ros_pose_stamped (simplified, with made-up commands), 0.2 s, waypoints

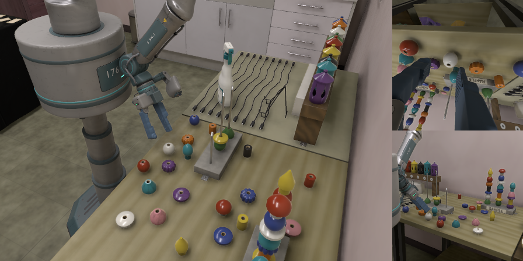R 361 -3 80, 56 -15 -82, 26 97 0, 56. Base. Camera 829 -688 731, -36 69 -62, 89 46 0
pose: {position: {x: 0.3611, y: -0.0028, z: 0.0795}, orientation: {x: 0.123, y: 0.945, z: -0.040, w: 0.299}}
gripper: {position: 0.0556}
base: {forward: 0.0000, left: 0.0000, turn_left: 0.000}

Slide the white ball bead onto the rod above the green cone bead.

pose: {position: {x: 0.3632, y: -0.0035, z: 0.0756}, orientation: {x: 0.123, y: 0.945, z: -0.040, w: 0.299}}
base: {forward: 0.0002, left: -0.0002, turn_left: 0.000}
